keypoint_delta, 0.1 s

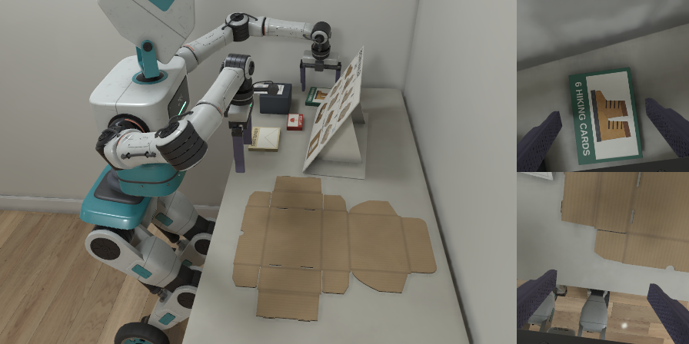R -63 740 1101, 0 100 0, -13 0 -99, 128. L 216 851 1710, 5 97 25, 97 1 -24, 118. Base. Camera 893, -2 59 81, 100 3 0

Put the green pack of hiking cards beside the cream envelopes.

R500500500 L500521501501499497502501501 B500500500
